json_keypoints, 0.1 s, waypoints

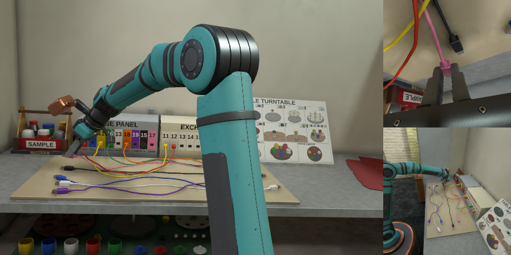R 773 352 64, 22 53 -82, -92 39 1, 14. Camera -344 260 381, 94 -27 -19, -26 -96 6
{"arm": {"points": [746.9, 288.4, 162.5, 788.9, 345.6, 64.3, 758.0, 358.9, 64.6]}}

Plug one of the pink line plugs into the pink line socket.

{"arm": {"points": [729.6, 212.1, 188.1, 784.2, 255.3, 89.9, 769.8, 269.2, 90.0]}}
